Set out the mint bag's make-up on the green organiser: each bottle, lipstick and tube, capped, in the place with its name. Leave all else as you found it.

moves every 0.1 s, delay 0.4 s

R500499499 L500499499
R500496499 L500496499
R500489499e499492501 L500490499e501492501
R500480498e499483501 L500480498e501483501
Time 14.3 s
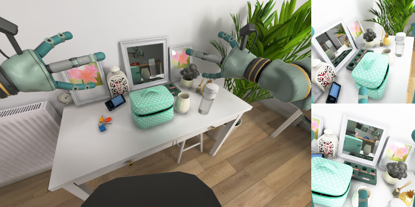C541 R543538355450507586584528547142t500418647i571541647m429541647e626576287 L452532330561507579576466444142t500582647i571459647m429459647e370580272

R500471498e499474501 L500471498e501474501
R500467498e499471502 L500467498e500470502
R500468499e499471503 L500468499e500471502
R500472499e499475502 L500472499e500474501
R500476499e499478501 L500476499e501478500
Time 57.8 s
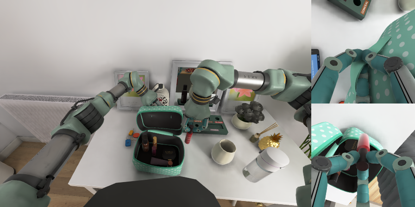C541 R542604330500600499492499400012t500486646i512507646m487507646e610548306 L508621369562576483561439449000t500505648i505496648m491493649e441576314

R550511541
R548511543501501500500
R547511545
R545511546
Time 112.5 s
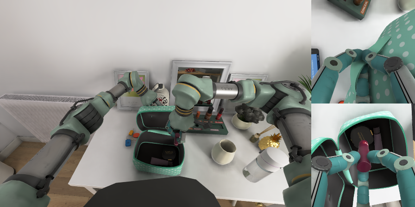C541 R526611322499600500419500441015t500486646i513508646m485509646e596557316 L508620368562576483561439449000t500505648i505496648m491493649e440576314

R536516549501505499500
R527515556501504499500
R522513559501504500500
R518513560
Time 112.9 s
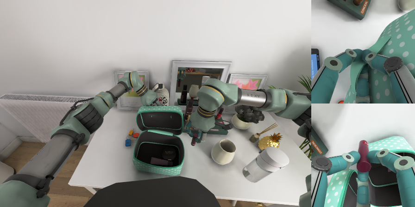C541 R547618328499600500416499445015t500486646i513508646m485509646e613559304 L508620369562576483561439449000t500505648i505496648m491493649e440576314

R516512558501503500500t500514493i481491489m520488488
R513512552501503499500
R510512543501503499500
R505515528
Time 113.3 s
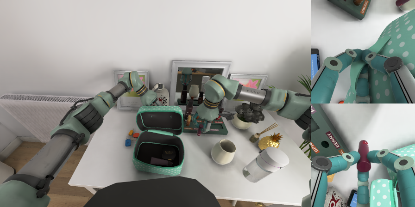C541 R559624347500600499414500450015t500486646i513508646m485509646e614561303 L508620368562576483561439449000t500505648i505496648m491493649e440576314

R502516515
R500511504
hold
R499499499
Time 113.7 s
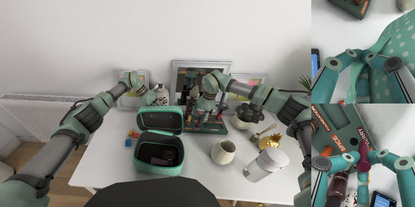C541 R564629366500600499412500453015t500486646i513508646m485508646e606562309 L508620368562576483561439449000t500505648i505496648m491493649e440576314

hold
hold
hold
hold
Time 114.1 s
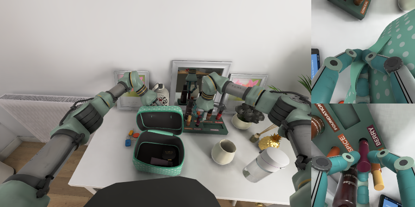C541 R565633370500600500412500453015t500486646i513508646m485508646e603565311 L508620368562576483561439449000t500505648i505496648m491493649e440576314

R498498498
hold
hold
R498498499
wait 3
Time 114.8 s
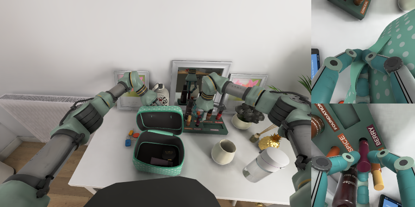C541 R565633370500600500411500453015t500486646i513508646m485508646e603565311 L508620368562576483561439449000t500505648i505496648m491493649e440576314

R500499498
R500501499
R500504499
R500505499
R500506499t499514493i482491489m521489487
R500505499
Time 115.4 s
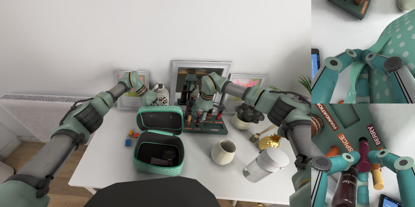C541 R565633370500600500412500453015t500486646i513508646m485508646e603565311 L508620368562576483561439449000t500505648i505496648m491493649e440576314

R499505499
R499505498
R499505498
R499505498
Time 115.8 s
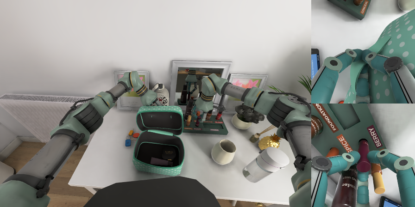C541 R565636370500600500411500453015t500486646i513508646m485509646e603567311 L508620368562576483561439449000t500505648i505496648m491493649e440576314

R499505499
R499506499
R499505499
R500505499
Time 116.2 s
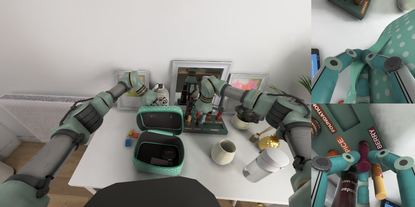C541 R565638370500600500412500453015t500486646i513508646m485509646e602568311 L508620368562576483561439449000t500505648i505496648m491493649e440576314

R500505499
R500504498
R499503498
R499498498
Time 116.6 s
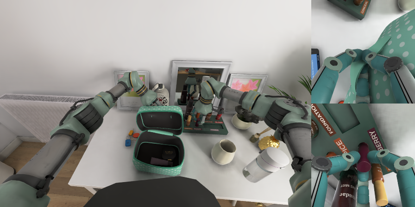C541 R565641370500600500412500453015t500486646i513508646m485509646e602569311 L508620368562576483561439449000t500505648i505496648m491493649e440576314

hold
R500498499500500500500
hold
hold
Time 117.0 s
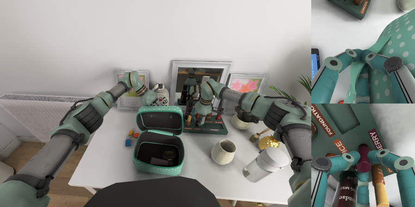C541 R565642371500600500412500453015t500486646i513508646m485509646e602570311 L508620368562576483561439449000t500505648i505496648m491493649e440576314

hold
R499499498t499508496i490495495m512494494
Rt500501500i499499500m501499500
Rt500499500i501501500m499501500
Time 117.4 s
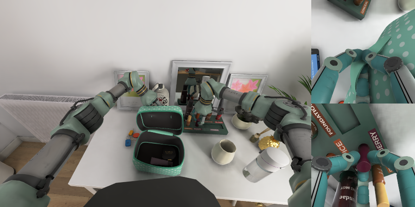C541 R565642371500600500411500453015t500486646i513508646m485509646e602570311 L508620368562576483561439449000t500505648i505496648m491493649e440576314

Rt500497500i502501500m498501500
Rt500496499i503502499m497502499
Rt500493500i505503500m495503500
Rt500493500
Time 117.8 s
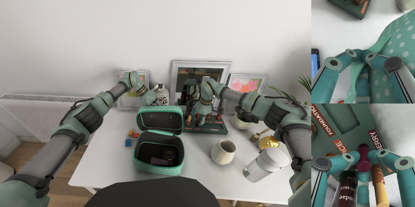C541 R565642370500600500411500453017t500485646i514508646m484509646e602570311 L508620368562576483561439449000t500505648i505496648m491493649e440576314

Rm498501501
R499493499
R499482499i501500500
R499469497
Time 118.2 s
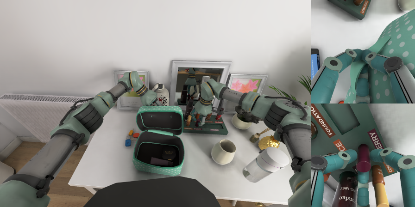C541 R565642370500600500411500453027t500480646i518511646m480511646e602570311 L508620368562576483561439449000t500505648i505496648m491493649e440576314

R498457494
R497456483500497500500t500492500i508504500m493504500
R494464466500493500500
R493477449500489500500
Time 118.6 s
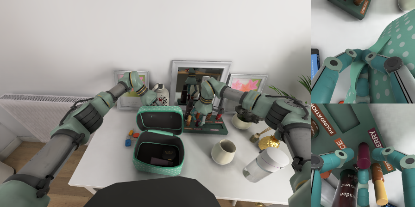C541 R565639370500600500411500454031t500476646i520512646m479512647e602569311 L508620368562576483561439449000t500505648i505496648m491493649e440576314

R491488439500486500500
R490495435499485500500i501501500
R488498434499484500500
R484500435499484501500
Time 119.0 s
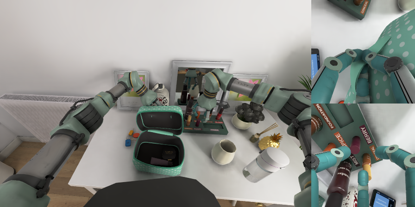C541 R564625363500600501414500449044t500469646i526515646m474515647e607561308 L508620368562576483560439449000t500505648i505496648m491493649e440576314

R477500437499483501500
R468499442499482500500
R458499450499481500500
R449499459499481500500
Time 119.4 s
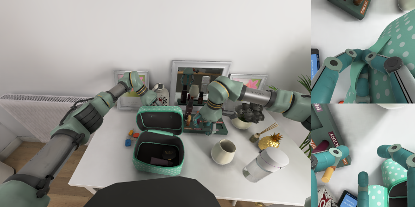C541 R560624341500600501425501434048t500468646i528516646m472516647e617560300 L508620368562576483561439449000t500505648i505496648m491493649e440576314

R442499470500482500500
R438499479500483500500
R435499487500484500500
R434499492499484500500
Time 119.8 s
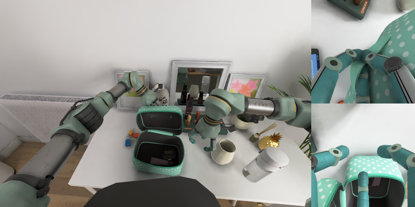C541 R549624321500600500441500419048t500468646i528516646m472516647e617561300 L507620369562576483561439449000t500505648i505496648m491493649e440576315

R434499494500485500500
R438501495500486501500
R447507496500488501500
R461513497500491501500
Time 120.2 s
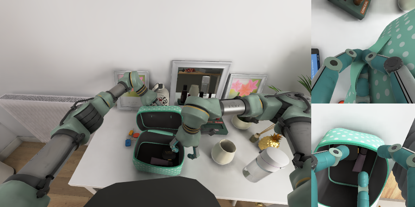C541 R527624314500600500459500409048t500468646i528516646m472516647e600563313 L508620368562576483561439449000t500505648i505496648m491493649e441576314

R477518498
R490516498
R497510499
hold
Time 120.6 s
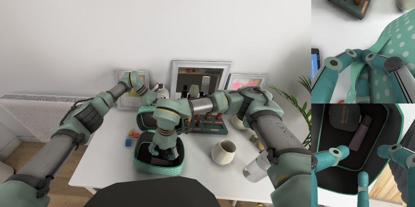C541 R505626313500600500476500403048t500468646i528516646m472516647e575566323 L508620368562576483560439449000t500505648i505496648m491493649e441576314

hold
hold
hold
hold
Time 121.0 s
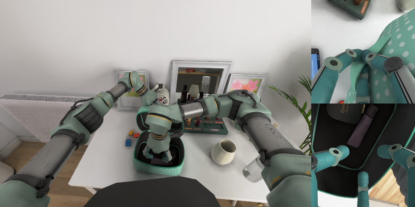C541 R502631313499600500478500402048t500468646i528516646m472516647e572569324 L508620368562576483560439449000t500505648i505496648m491493649e441576314

R501499499
hold
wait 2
R500509500500498499500
R500519502500497499500
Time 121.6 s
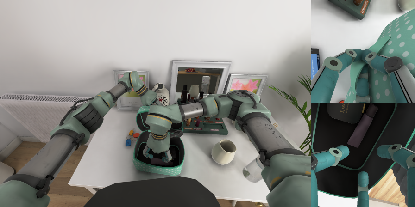C541 R502631313499600500478500403048t500468646i528516646m472516647e572569324 L508620368562576483560439449000t500505648i505496648m491493649e441576314

R500529502
R500533501
R500535499
R500534499
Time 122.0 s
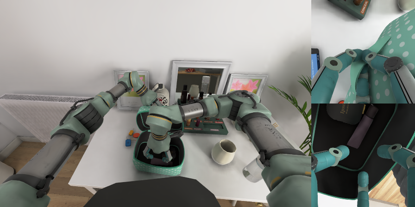C541 R503633313500600500479500402048t500468646i528516646m472516647e572569324 L508620368562576483560439449000t500505648i505496648m491493649e441576314

R500529499
R500524499
R500520499
R500516499e498507498
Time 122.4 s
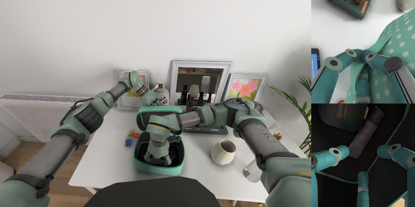C541 R503645314500600500480500402048t500468646i528516646m472516647e572576322 L508620368562576483560439449000t500505648i505496648m491493649e441576314

R500510498e498504499
R500504499
hold
Rt500503500i497498500m504498500
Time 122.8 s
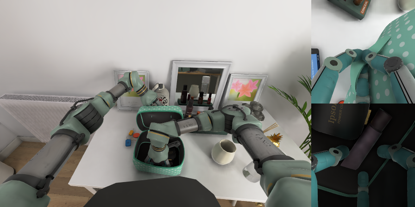C541 R503654314500600500480500402048t500468646i528516646m472516647e572583320 L508620368562576483560439449000t500505648i505496648m491493649e441576314

Rt500504500i496498500m504497500
Ri496498500m504497500
Rt500504500i496498500m504497500
Rt500504500i496498500m504498500
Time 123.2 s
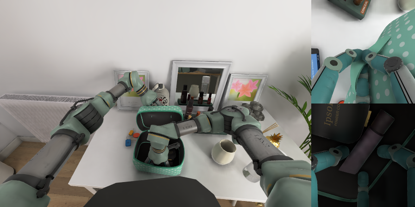C541 R503656314500600500480500402048t500468646i528516646m472516647e571584320 L508620368562576483560439449000t500505648i505496648m491493649e441576314

hold
Rt500501499i497498499m504498498
Rt500503499i496497498m505496498
hold
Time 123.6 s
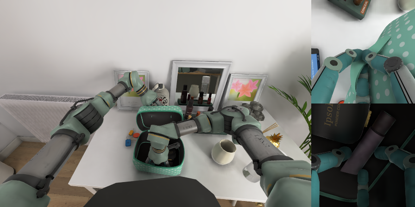C541 R503656314500600500480500402038t500473646i523514646m477513647e571584320 L508620368562576483560439449000t500505648i505496648m491493649e441576314

Rt500505499i496497499
Rm504497499
hold
hold
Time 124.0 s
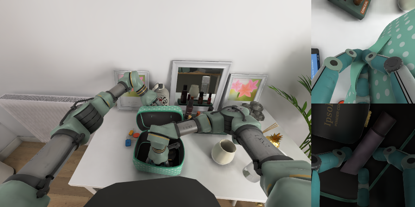C541 R503656314500600500480500402033t500473646i520512646m480512646e571584320 L508620368562576483560439449000t500505648i505496648m491493649e441576314

R499497499
R498496499
R492496501
R486498503
R480499505
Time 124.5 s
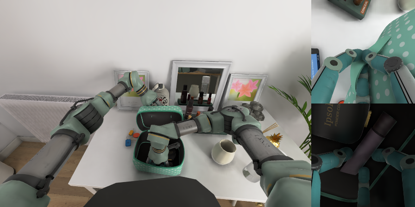C541 R503656314500600500480500402030t500474646i519512646m483512646e571584320 L508620368562576483560439449000t500505648i505496648m491493649e441576314

R478499506
R477499506
R478498506
R480498505
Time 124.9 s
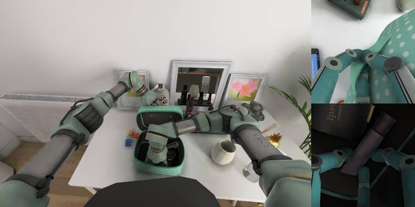C541 R501655314500600500480500402029t500474646i518512646m483512646e569583321 L508620368562576483561439449000t500505648i505496648m491493649e441576314

R484498505
R490499502t500501499i501499499m499499499
Rt500497500i506502500m493502500
R499499499t500494500i509504501m490504501
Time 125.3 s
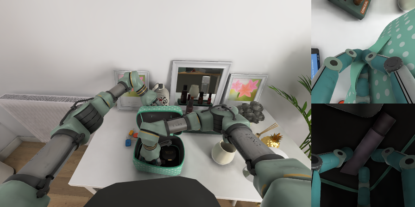C541 R493655317500600500480500402029t500474646i518512646m483512646e562583322 L508620368562576483560439449000t500505648i505496648m491493649e441576314

Ri509504501m490504501
Ri506503501
hold
Ri501500500
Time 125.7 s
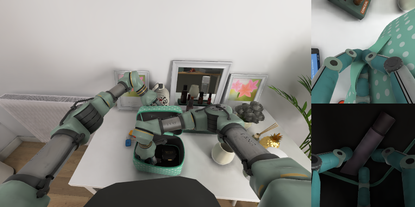C541 R489655318500600500480500402032t500473646i519512645m482512645e557583322 L508620368562576483560439449000t500505648i505496648m491493649e441576314

hold
hold
R500497499
R501489499
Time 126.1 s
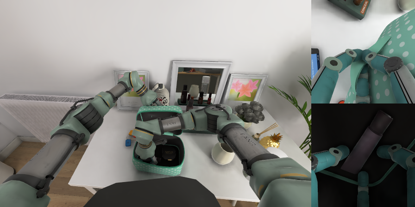C541 R488655318500600500480500402047t500468646i528516646m473516646e557583322 L508620368562576483560439449000t500505648i505496648m491493649e441576314

R504481498m501500500
R512480497t500504499i495498499m505497499
R520485495t500499500i500501500m501500500
R524492494t500503499i496498499m504497499
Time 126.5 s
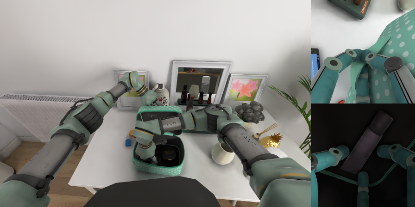C541 R489655318500600500480500402048t500468646i528516646m472516647e557583322 L508620368562576483560439449000t500505648i505496648m491493649e441576314

R523496495t500499501i501500501m498501501
R515498496
hold
hold
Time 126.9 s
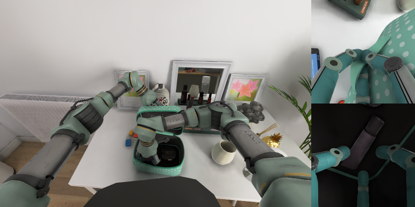C541 R493649317500600500480500402044t500469646i526515646m475515646e563579323 L508620368562576483560439449000t500505648i505496648m491493649e441576314

hold
hold
hold
hold
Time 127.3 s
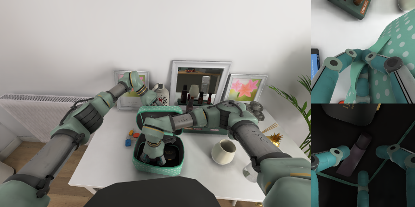C541 R498649316500600500480500402045t500469647i526515647m473515647e567579322 L508620368562576483561439449000t500505648i505496648m491493649e441576314

R500506500500499500500
R499513501500498500500
R500518501
R500516500501498500500
R500510499
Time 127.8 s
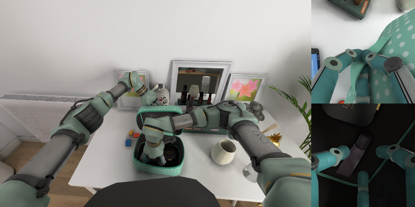C541 R498649316500600500480500402046t500469647i527515647m473515647e567579322 L508620368562576483560439449000t500505648i505496648m491493649e441576314

hold
R499499499500500500500
Rt500505500i496498500m505497500
Ri495497500
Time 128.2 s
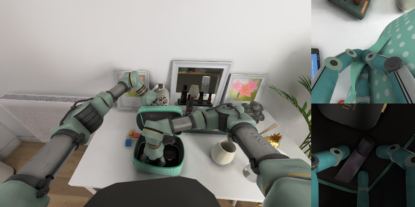C541 R498654317500600500482500402046t500469647i527515647m473515647e567582321 L508620368562576483560439449000t500505648i505496648m491493649e441576314

R500499499t500506500i495497500m505497500
Rt500506500i495497500m505497500
Rt500502499i498499499m502499499
Rt500504498i494497497m507496497
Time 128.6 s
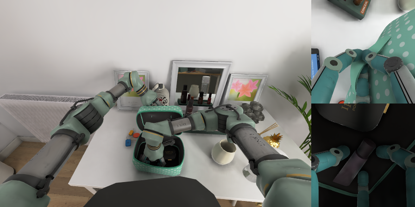C541 R498655317500600500483500401044t500470647i526515647m474515647e566583321 L508620368562576483560439449000t500505648i505496648m491493649e441576314

Rt500507497i491495496m510494495
Rt500509497i490494496m511493495
Rt500508497
Rt500508497i494495497
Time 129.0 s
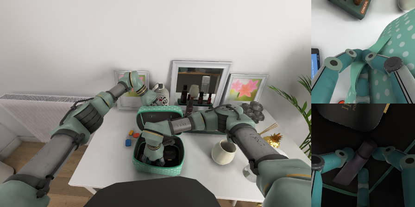C541 R498655317500600500483500401032t500476647i520512647m479513647e566583321 L508620368562576483560439449000t500505648i505496648m491493649e441576314

hold
hold
hold
hold
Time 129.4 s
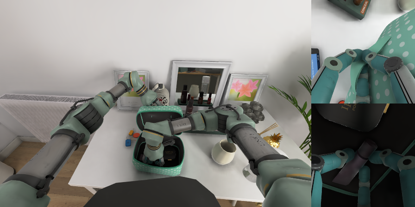C541 R498655317500600500483500401022t500477646i514510644m487510644e566583321 L508620368562576483560439449000t500505648i505496648m491493649e441576314

R500497499
R500488499
R500476499
R500464500
R500457499
R500453499
R502453499
